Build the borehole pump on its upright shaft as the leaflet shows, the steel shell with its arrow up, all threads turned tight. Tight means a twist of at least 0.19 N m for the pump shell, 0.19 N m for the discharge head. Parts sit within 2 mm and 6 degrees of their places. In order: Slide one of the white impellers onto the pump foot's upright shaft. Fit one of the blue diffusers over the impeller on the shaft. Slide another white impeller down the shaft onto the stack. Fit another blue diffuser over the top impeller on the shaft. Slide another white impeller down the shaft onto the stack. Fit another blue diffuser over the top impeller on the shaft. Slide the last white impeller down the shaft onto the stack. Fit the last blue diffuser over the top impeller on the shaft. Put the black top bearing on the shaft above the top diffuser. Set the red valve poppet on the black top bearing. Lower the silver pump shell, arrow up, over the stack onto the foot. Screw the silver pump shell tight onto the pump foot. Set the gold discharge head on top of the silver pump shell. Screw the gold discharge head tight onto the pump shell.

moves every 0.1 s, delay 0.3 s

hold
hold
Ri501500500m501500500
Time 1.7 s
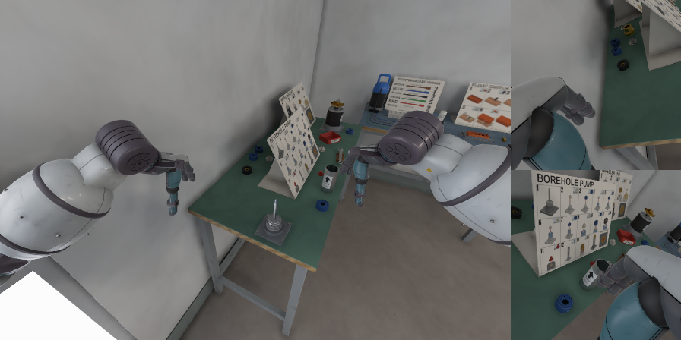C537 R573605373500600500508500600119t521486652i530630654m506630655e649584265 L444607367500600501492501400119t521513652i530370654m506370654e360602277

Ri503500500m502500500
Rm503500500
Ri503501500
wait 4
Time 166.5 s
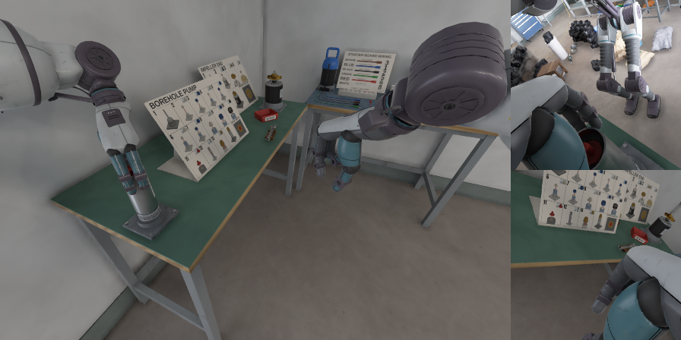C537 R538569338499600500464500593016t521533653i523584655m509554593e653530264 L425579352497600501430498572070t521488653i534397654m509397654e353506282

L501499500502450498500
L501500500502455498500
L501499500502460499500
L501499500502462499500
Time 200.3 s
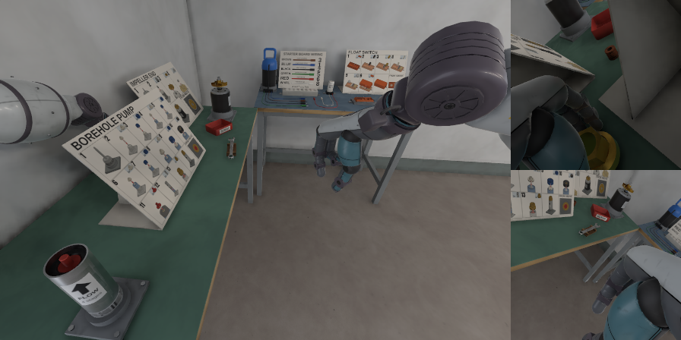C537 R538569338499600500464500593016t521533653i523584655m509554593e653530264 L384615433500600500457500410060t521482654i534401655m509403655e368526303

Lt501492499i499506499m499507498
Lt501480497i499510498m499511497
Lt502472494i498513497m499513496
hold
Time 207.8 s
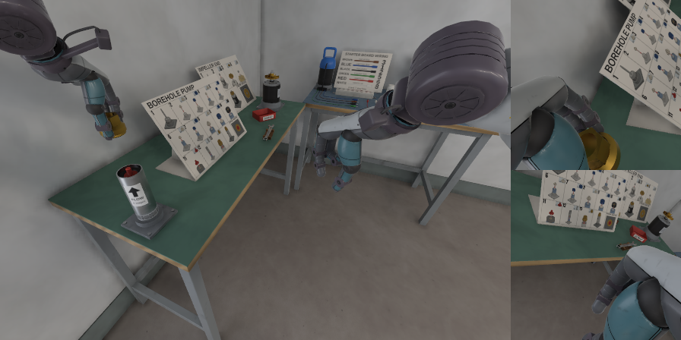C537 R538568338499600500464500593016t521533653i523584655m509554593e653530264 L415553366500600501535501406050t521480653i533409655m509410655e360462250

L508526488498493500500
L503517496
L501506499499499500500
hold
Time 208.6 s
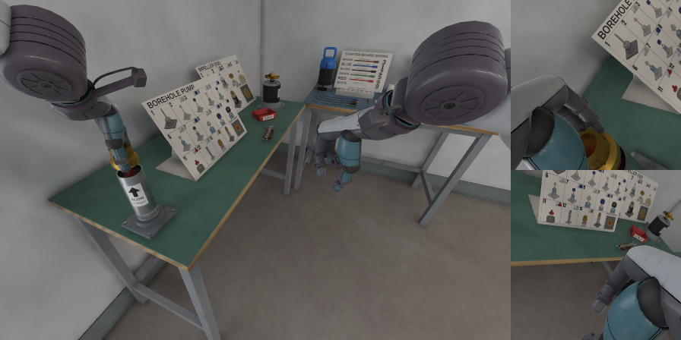C537 R538569338499600500464500593016t521533653i523584655m509554593e653530264 L424565352500600500551500414050t521480653i533409655m509410655e363461254

L500500501
L500500501
L500500501
Lt501484498i500507499
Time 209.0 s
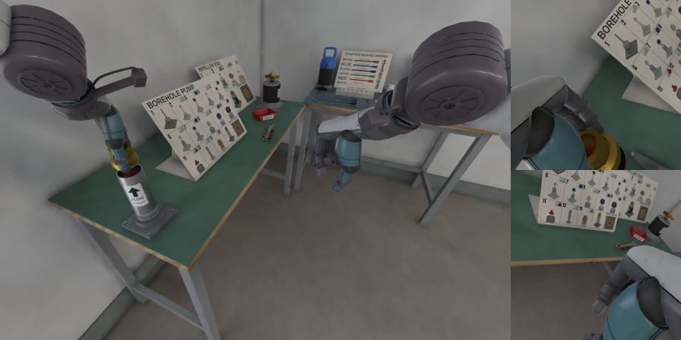C537 R538569338499600500464500593016t521533653i523584655m509554593e653530264 L423565352500600500551500414050t521480653i533409655m509410655e363462254

hold
hold
Lt501485498m500507498
L500500500
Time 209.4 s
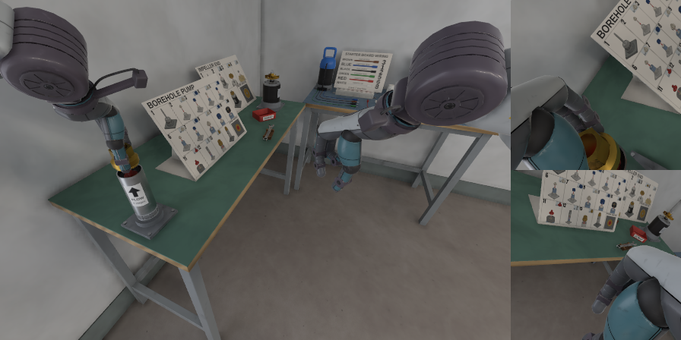C537 R538569338499600500464500593016t521533653i523584655m509554593e653530264 L423566352500600500551500414050t520480653i534409655m509410655e363462255

L500501500
L500503500
L500503499501500499500
L500503499
L500503499
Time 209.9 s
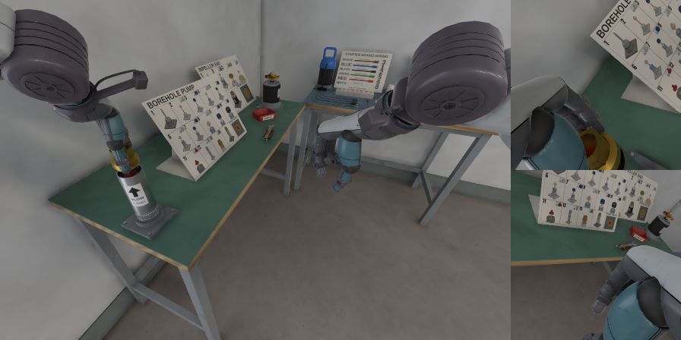C537 R538569338499600500464500593016t521533653i523584655m509554593e653530264 L423566353500600500551500414050t520480653i534409655m509409655e363462255

L500504500
L500504500
L500504500
L500504499
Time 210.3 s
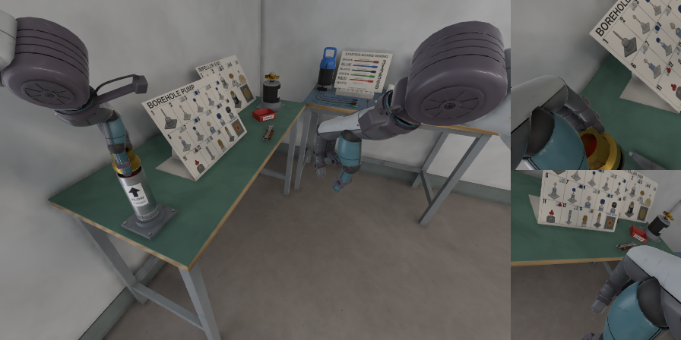C537 R538569338499600500464500593016t521533653i523584655m509554593e654530264 L423568353501600501551500414050t520480653i534409655m509409655e363463255

L500505499
L500504500
hold
L500499500
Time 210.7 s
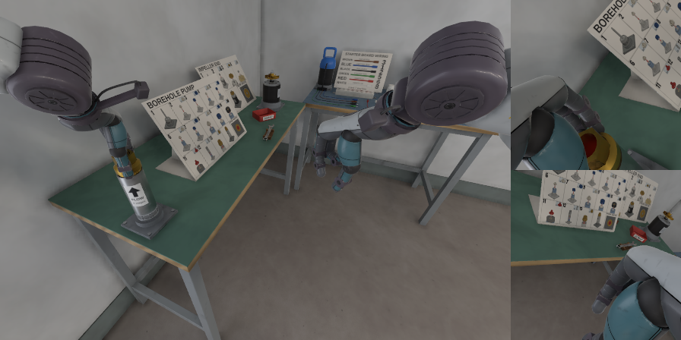C537 R538569338499600500464500593016t521533653i523584655m509554593e653530264 L423571352501600501551500414050t520480653i534409655m509409655e362464256

Lt503485498m500508498
hold
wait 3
L501499500500520500500
L501500500500539500500e468525473
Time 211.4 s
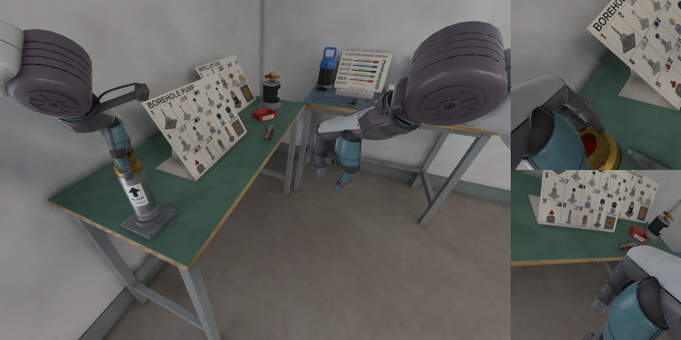C537 R538569338499600500464500593016t521533653i523584655m509554593e653530265 L423571353501600501551500414050t521480653i534409655m509409655e362464257

L500500500500545500500e467526470
L500500499501539499500
L501500500501535499500t501484498i498508498
L501500500500533499500
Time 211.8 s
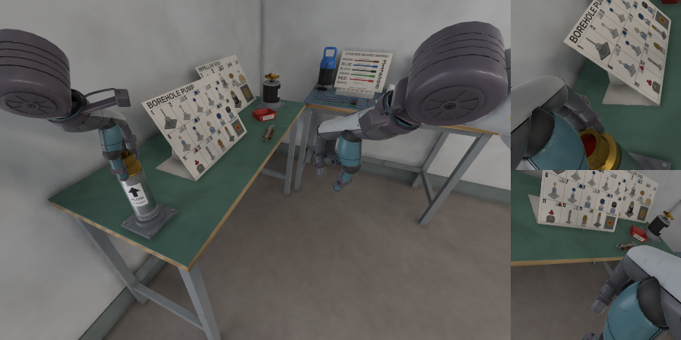C537 R538569338499600500464500593016t521533653i523584655m509554593e654530264 L423571353500600500520500402050t521480653i534409655m509409655e356469252

L500500500500532499500e478534493
L500500499500531499500t501482497i499509498m500509497e471554497
L500500499500531499500t501481497i499510498m500510497e469568502
L500501499500533499500e477562507
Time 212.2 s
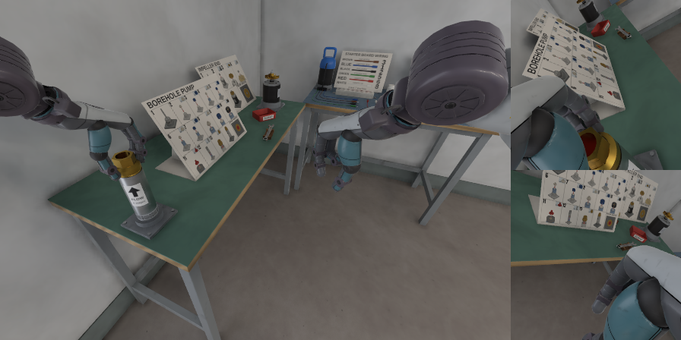C537 R538568338499600500464500593016t521533653i523584655m509554593e653530264 L423571353500600500466500406050t522479653i533408655m509409655e344481244

L499500499500534499500t502480497i499511498
L499500499500535500500
L499501499500537500500m500511497
L499501499500539500500
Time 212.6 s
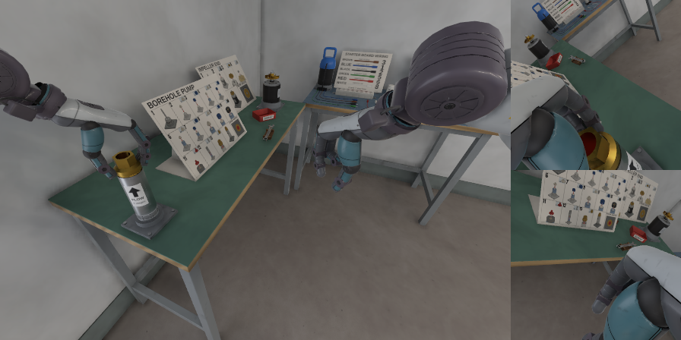C537 R538569338499600500464500593016t521533653i523584655m509554593e654530264 L424571353501600500433501426050t521479653i533408655m509409655e336500245

L499501499500542500500
L499501499500546500500
L498501499499551500500t501483497
L498501499499554501500
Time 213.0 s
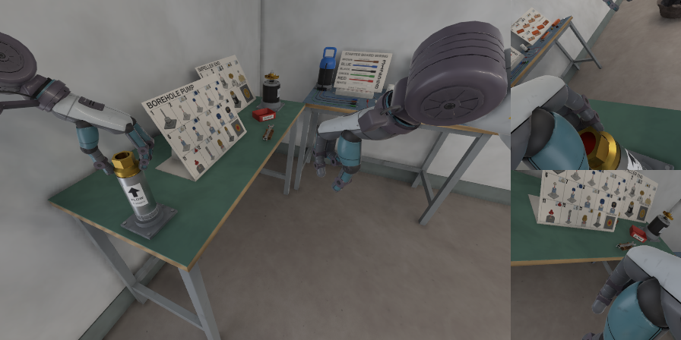C537 R538569338499600500464500593016t521533653i523584655m509554593e653530264 L423571353501600501405501469050t521478653i534407655m509408655e336506252

L498500499499555501500
L498500499499556502500
L498500500499557502500
L498500500500557502500e537486540
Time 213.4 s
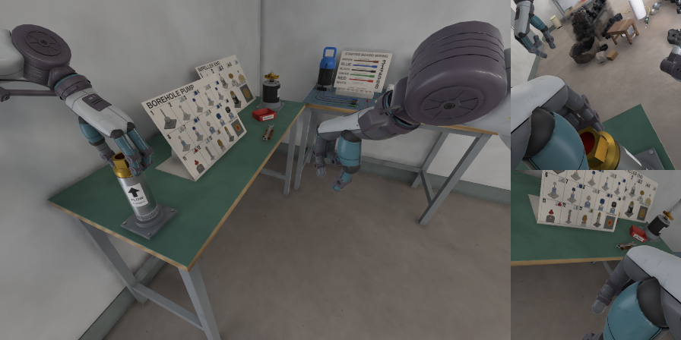C537 R538569338499600500464500593016t521533653i523584655m509554593e653530264 L424571353502600502408501538050t520477653i534407655m509407655e344504268

L498500500500556502500t504483497m500513496
L498500500500556503500
L498500500501556503500
L498499500501556503500t505481497
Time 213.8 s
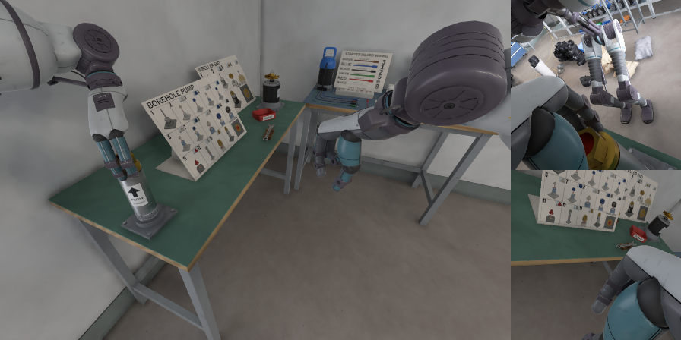C537 R538569338499600500464500593016t521533653i523584655m509554593e653530264 L424571353504600501462500592050t519478653i534407655m509407655e358500285

L497500501501554503500t504484498i499509499m500510498
L498500501501536503500t501493500i500503500m500503500
L498500501501515502500t500499500i500499500m500499500
Lt499500500i500499500m500498500
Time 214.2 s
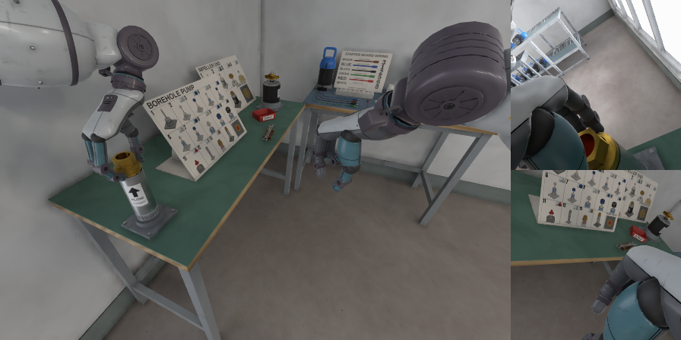C537 R538569338499600500464500593016t521533653i523584655m509554593e653530265 L424571352503600500546499589050t520479653i533409654m509409655e368496294

Li500498500
Lt501500500i500498500m500499500
Lt501501500i500497500m500497500
Lt502505500i500494500m500492500
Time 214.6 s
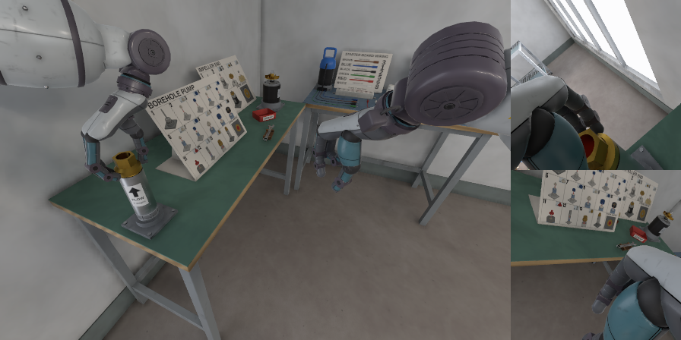C537 R538569338499600500464500593016t521533653i523584655m509554593e653530264 L424571352502600500557499582054t519481653i533407655m509407655e368495294

L500500500500498501500t502509500i500491500m500490500
L500501500500479500500t502506500
L500501500500457500500t501502500
L498501501499443500500
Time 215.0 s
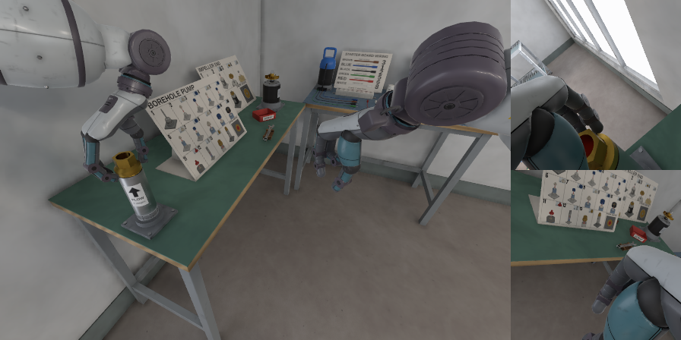C537 R538569338499600500464500593016t521533653i523584655m509554593e653530265 L423571353501600500557499582061t520484653i534403655m509401655e368495294

L498500501499440500500
L499500500500439499500m500501500
L500500499500439499500
L500499499500440498500
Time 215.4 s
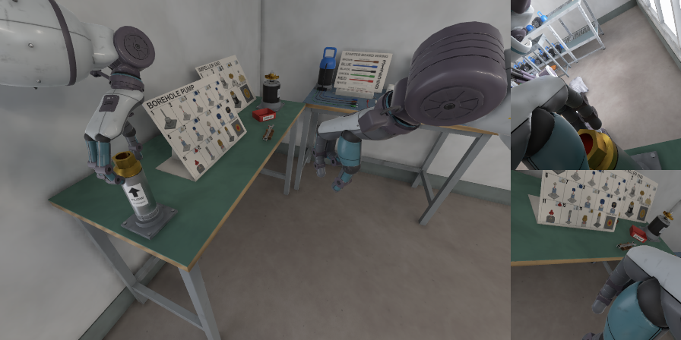C537 R538569338499600500464500593016t521533653i523584655m509554593e653530264 L423572353500600500502500600071t521488653i533397655m509396655e367496293

L500499500500440498500
L499500500500439498500e462509449
L499500499500440498500
L500499499501444498500
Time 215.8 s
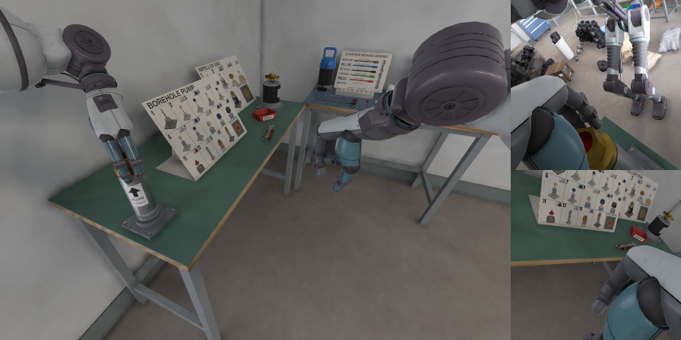C537 R538569338499600500464500593016t521533653i523584655m509554593e653530264 L424572353499600500427499569070t521488653i533397655m509397655e356499282

L501499499501448499500
L502499500501453499500
L502499500502458499500
L501499500502461499500e492493470
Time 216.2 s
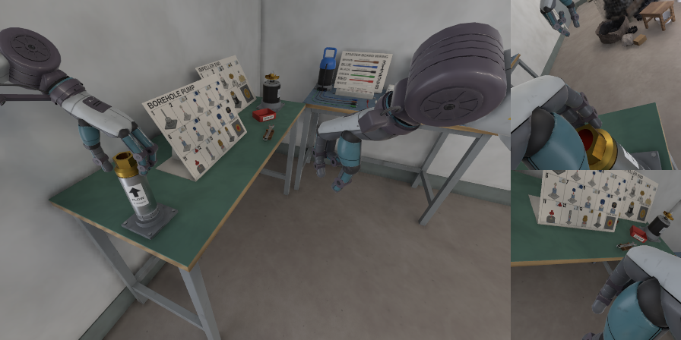C537 R538569338499600500464500593016t521533653i523584655m509554593e654531265 L423572353500600499400500495070t521488653i533397655m509397655e342502263

L501499500501463499500
L501499500501466499500
L501498500501469500500
L501499500501470501500
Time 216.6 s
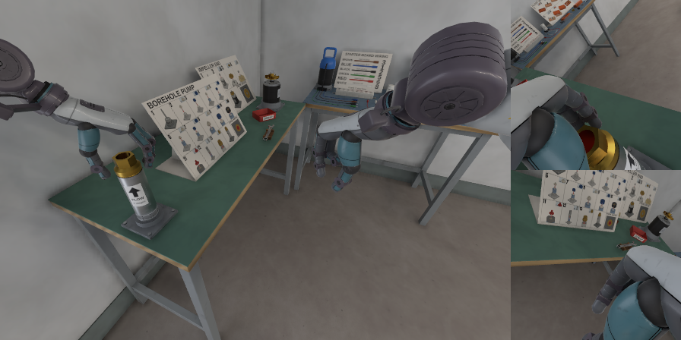C537 R538569338499600500464500593016t521533653i523584655m509554593e654530264 L423572353501600499424500436070t521488653i533397655m509397655e337500247

L501499500501470501500
L501499500501470500500e522458499
L501499500501470500500e512481504
L500499500501470501500e502502509
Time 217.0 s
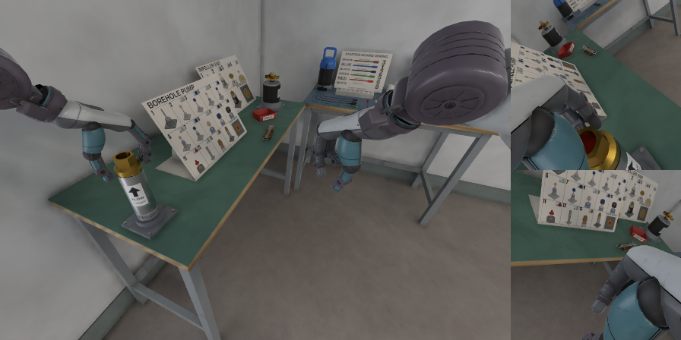C537 R538568338499600500464500593016t521533653i523584655m509554593e654530264 L423572353501600499453500412070t521488653i533397655m509397655e341489244

L500500500500467501500e498512516
L500500501500460501500e501514526
L500500501500454501500e511506536
L501500500500448501500
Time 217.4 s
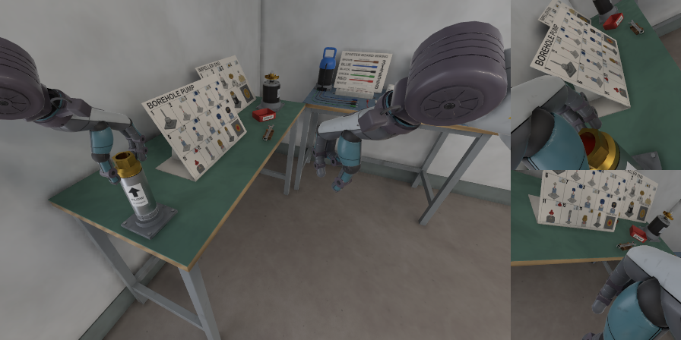C537 R538569338499600500464500593016t521533653i523584655m509554593e653530265 L423571353501600500493500400070t521488653i533397655m509397655e345480245

L501499501500445501500
L502498501499442502500
L502499500499441502500e558469550
L501500501499440502500e544491549
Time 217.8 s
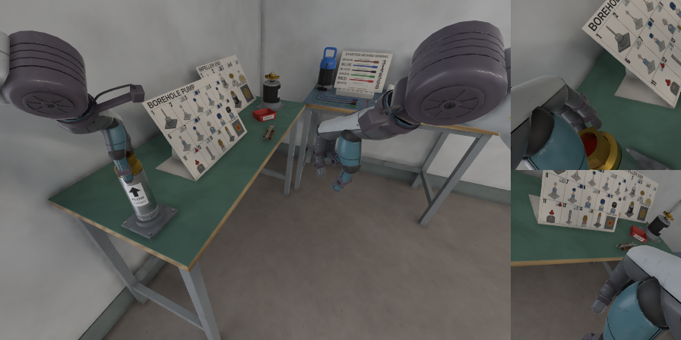C537 R538568338500600500464500593016t521533653i523584655m509554593e654530265 L423572353503600501563499423070t521488653i533397655m509397655e355477262

L499501501498440501500m500501500e535504545
L499501500498440501500t500496500i500504500m500505500
L500500500498441501500t500492500i500507500m500508500
L502499500498456501500t500489500i500510500m500510500
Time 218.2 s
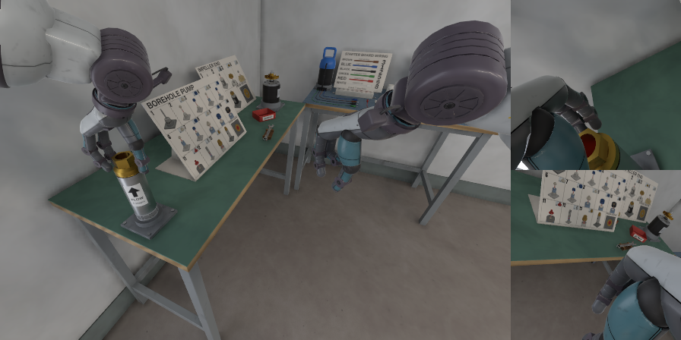C537 R538569338499600500464500593016t521533653i523584655m509554593e653530265 L423571353502600502599498484070t521488653i533397655m509397655e369470276

Lt500489500i500510500m500506500
L500499500499495500500t500503500i500505500m500506500
Lt501500500i500501500m500503499
Lt501489498i499504499m500507498
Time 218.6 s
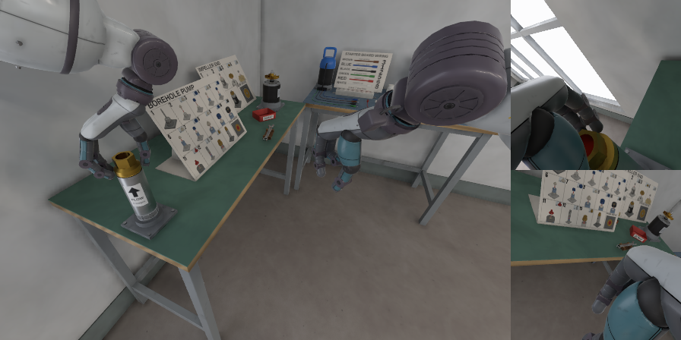C537 R538569338499600500464500593016t521533653i523584655m509554593e653530264 L423571353501600501586499551054t521480653i534405655m509406655e380471287

L500500500t502476496i499509498m500510497
Lt502471494i499511497m500512496e498503501
L500500500500516500500i499511498
L499500500500537500500t502472494i499513498m500514496
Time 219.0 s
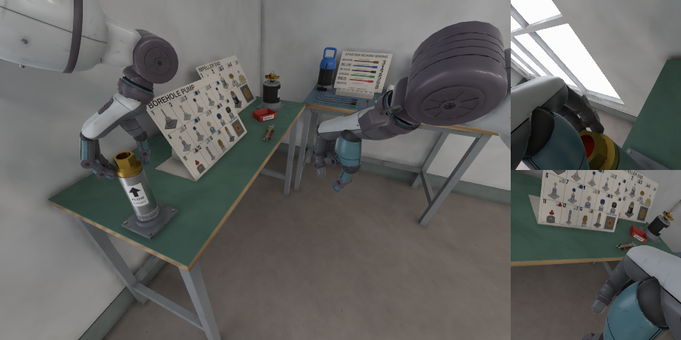C537 R538569338499600500464500593016t521533653i523584655m509554593e653530265 L424571353501600501586499552052t521480653i533409654m509408655e381471288

L500500499501552500500t502473495e476499477
L499500499501556500500t502474495i499512498
L499500499501557500500t502475495i499511498m500513497
L499500499501558500500t501476496i499510498m500512497
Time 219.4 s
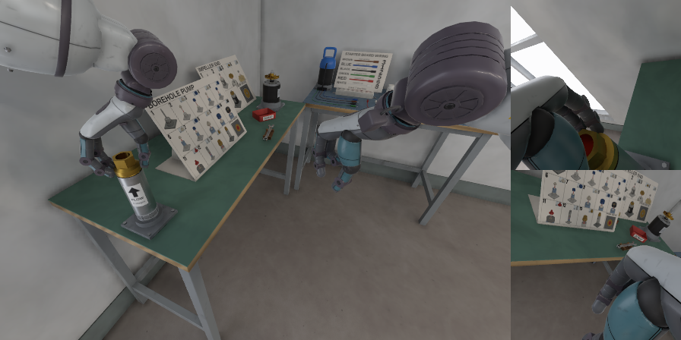C537 R538569338499600500464500593016t521533653i523584655m509554593e653530264 L423572353501600500598499522050t521479653i534409654m509408654e379471286

L499500499501558499500t501478496i499509498m500511497e446530455
L499500499501557499500t500479496
L499501499502554499500t500480496i499508498m499510497
L499501499502551499500t500480497i499508499
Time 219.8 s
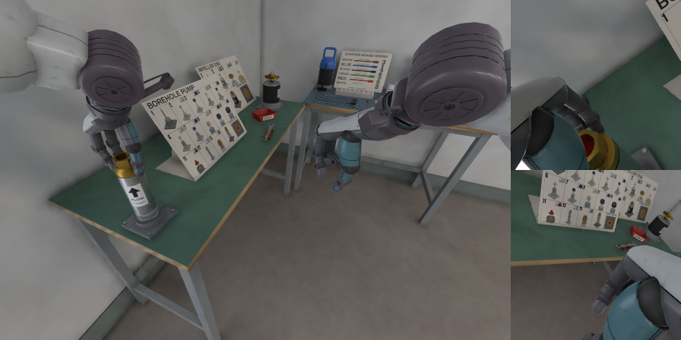C537 R538569338499600500464500593016t521533653i523584655m509554593e653531264 L423572353500600499584499445050t522479653i534410654m509408655e364474273

L499501499501548499500
L498501500501544498500t499478496i499510498m500511497e471540466
L498501500501541498500
L498501500500539498500
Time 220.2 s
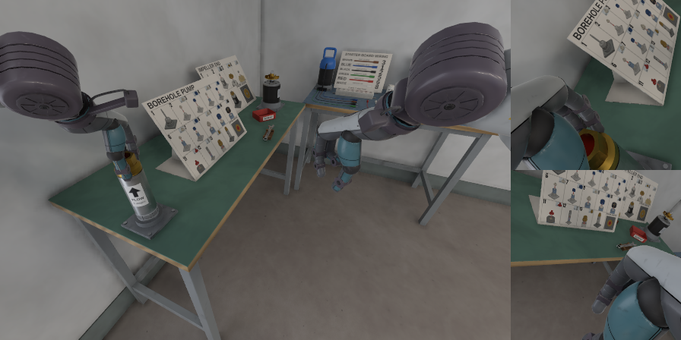C537 R538569338499600500464500593016t521533653i523584655m509554593e653531264 L424572353499600500517500401050t523479653i534409655m509408655e341494253

L498501500500537499500
L498501500500536499500e491524495
L498501500500535499500
L498502500500535498500
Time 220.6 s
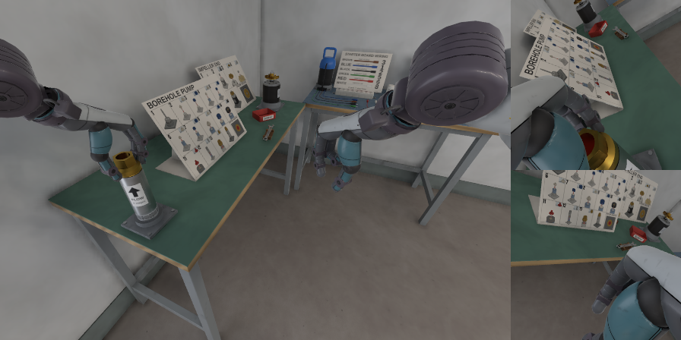C537 R538568338499600500464500593016t521533653i523584655m509554593e653530264 L424571353500600500463500407050t523479653i535409654m509408655e335504245

L498502500500536499500
L498502501500536499500
L498502501499538499500i498511498
L497502501499540499500
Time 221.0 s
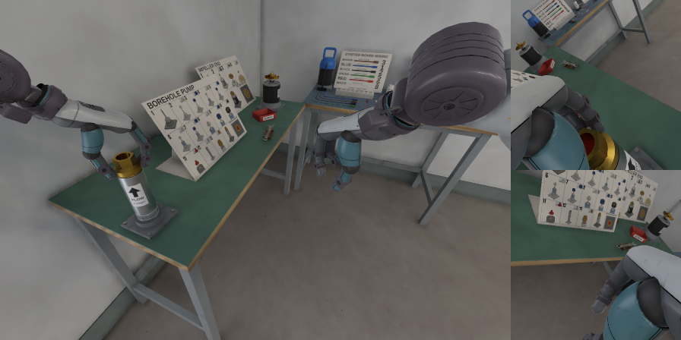C537 R538569338499600500464500593016t521533653i523584655m509554593e653530265 L424571353500600501428501431050t522478653i535409654m509408655e333509246

L498502501499544500500i498512498m499513496
L498502501499549500500
L498501501499553500500
L498501502499555500500
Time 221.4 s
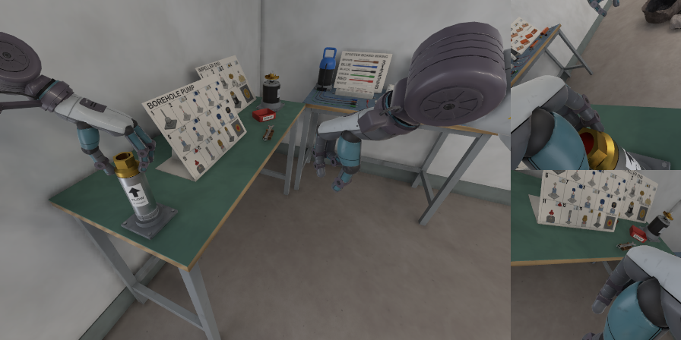C537 R538569338499600500464500593016t521533653i523584655m509554593e653530265 L423571353501600501402501478050t522477653i534408654m509407655e336509254

L498501501499556501500
L499501501499557501500t500479496i499513498m500515496
L499501501499557501500
L499501501500558501500e536487537
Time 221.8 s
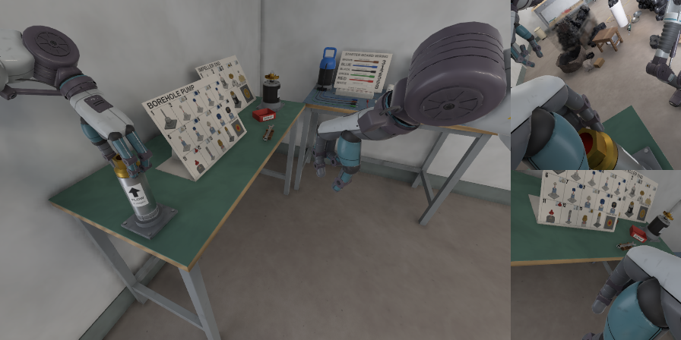C537 R538569338499600500464500593016t521533653i523584655m509554593e653530265 L423572352502600501413501549050t521477653i534408654m508406655e346505271

L500501501500558502500
L500500501500557502500t503479496i498511498m500514496
L500500501500557502500
L500500500500557502500t503480497m500513497
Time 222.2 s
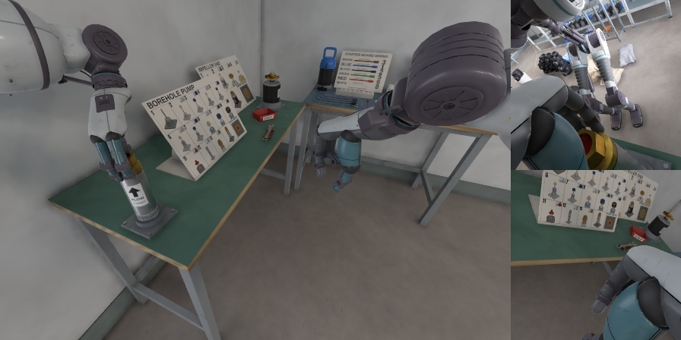C537 R538569338499600500464500593016t521533653i523584655m509554593e653530265 L423572352503600501475500597049t519478653i534409654m509407655e359501287

L500500500501551502500t502486498i499507499m500508498
L500500500501530501500t500496500i500501500m500502500
Lt499500500i500499500m500499500
L499500500500501501500m500498500
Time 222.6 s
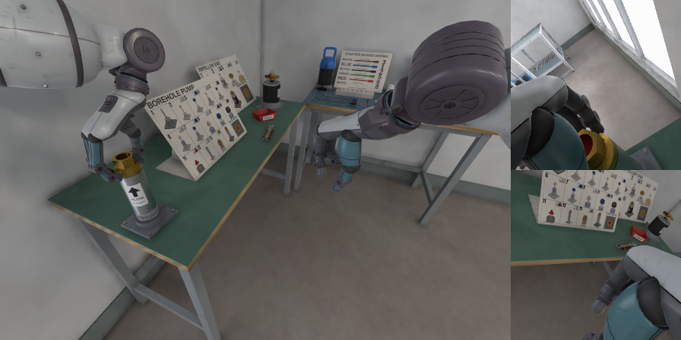C537 R538568338499600500464500593016t521533653i523584655m509554593e653530264 L423572353502600500558499582050t521479653i533409654m509408655e368497294

Lt499500500i500499500
Li500498500m500498500
Lt500502500i500496500m500496500
Lt500506500i500492500m500493500
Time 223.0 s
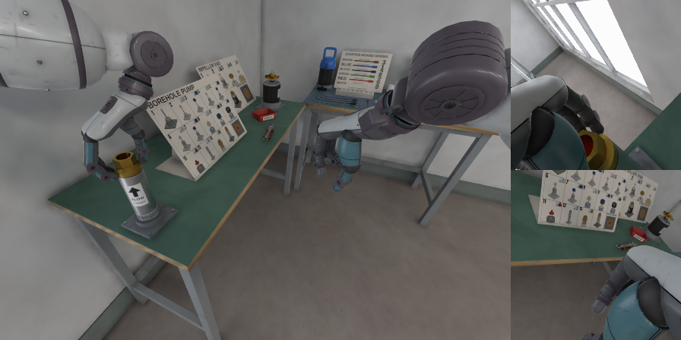C537 R538568338499600500464500593016t521533653i523584655m509554593e653530264 L423572353501600500565499576054t520481653i533408654m508406655e368496294

L500501500500493500500t501509499i500491500m500492499
L500501500500474500500t501506499
L500501500500455500500t501501500
L499500500500445499500
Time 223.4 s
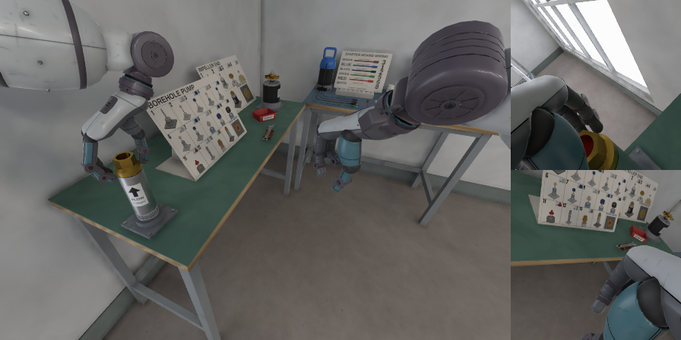C537 R538568338499600500464500593016t521533653i523584655m509554593e653530265 L423572353501600500565499576063t520485653i534402654m509400655e368496294

L499500500499442499500
L499500500499442499500
L499500500499442499500
L499500500500443499500
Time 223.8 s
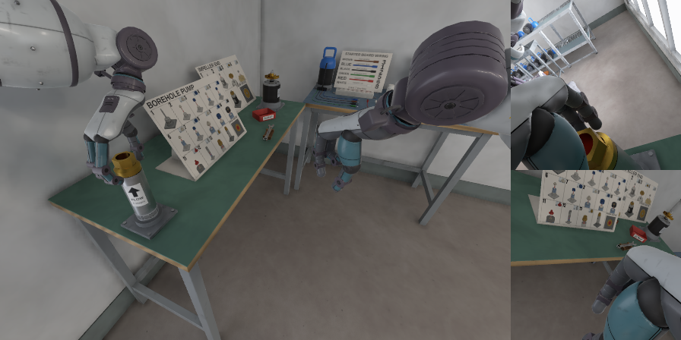C537 R538569338499600500464500593016t521533653i523584655m509554593e653530264 L423572352500600501499499600070t521488653i534397654m508396654e365498291

L500499500500443498500
L500499499500443498500
L500499499501443498500
L500500499501444499500
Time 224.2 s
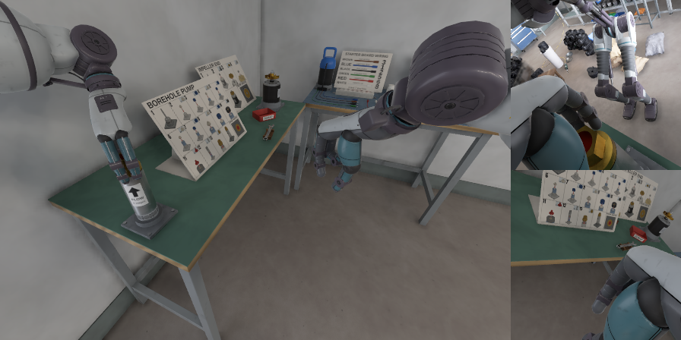C537 R538569338499600500464500593016t521533653i523584655m509554593e653530264 L423572353499600500435499576070t521487653i534397654m508396654e357500284

L500500499501446498500
L501499499501450498500
L501499500501455498500
L501499500501459499500
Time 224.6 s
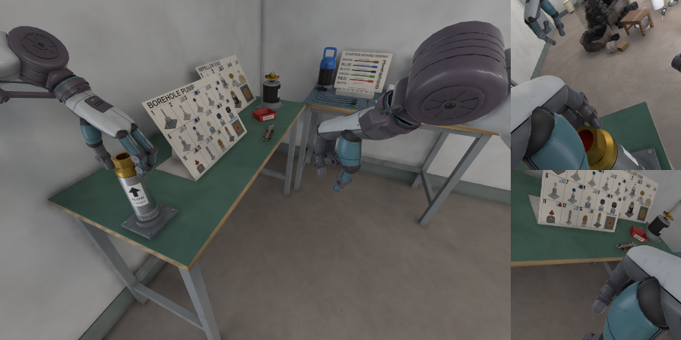C537 R538568338499600500464500593016t521533653i523584655m509554593e654530264 L423572353499600499400499508070t521487653i534397654m508396654e344504266

L501500500501462499500
L501499500502464500500
L501499500501465500500
L501499499501466500500
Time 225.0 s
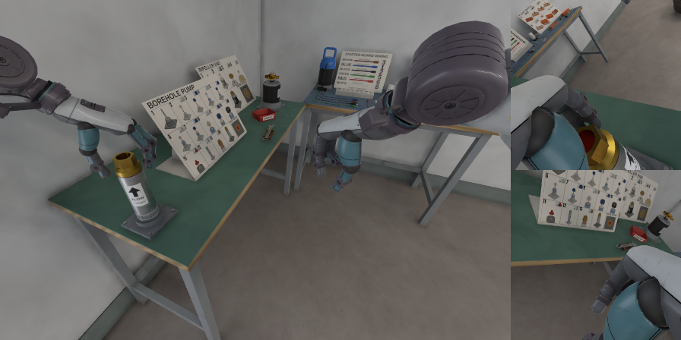C537 R538568338499600500464500593016t521533653i523584655m509554593e653530264 L423572353501600499418500443070t521487653i534397654m508396654e336506249

L501499500501466500500e505479493
L501499500501467500500e507481499
L501500500501465501500e504493506
L501500500500463501500e502505514
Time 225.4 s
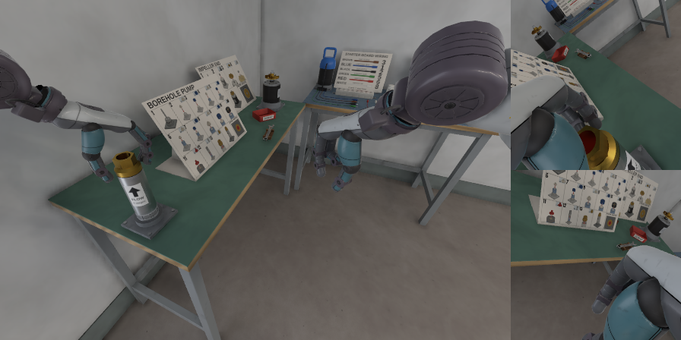C537 R538568338499600500464500593016t521533653i523584655m509554593e653530265 L423572353501600499453500411070t521487653i534397654m508396654e336499244

L500500500500461501500e504509522
L500499501500457501500e512496530
L500499501500453501500
L502499500500449502500
